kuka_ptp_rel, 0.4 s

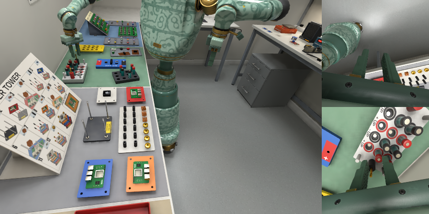R joints 68 59 -79 89 -131 94 -85, 469 -376 978, 1 0 -100, 100 -4 1, 28. L joints 40 95 -37 133 127 -106 -6, 292 391 1125, 0 -1 -100, 98 19 0, 28. Torso joints 442. Base. Camera 1085 573 1488, -67 -35 -65, -53 84 9

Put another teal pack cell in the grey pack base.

R: PTP_REL {A1 -0.74, A2 -1.03, A3 -1.37, A4 15.45, A5 -4.47, A6 3.09, A7 11.16}
